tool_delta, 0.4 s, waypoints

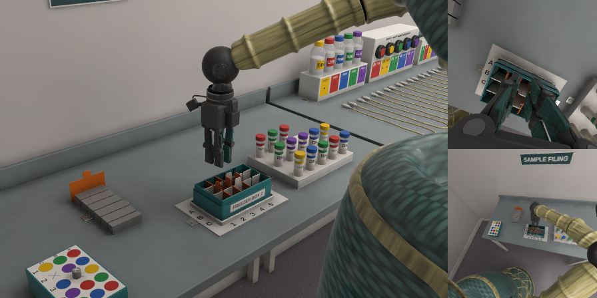R 0 546 1065, 0 100 0, 61 1 79, 20. Base. Camera 669, 1 44 90, 100 -3 0

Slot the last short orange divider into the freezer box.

R577431498499500450500 B500500500
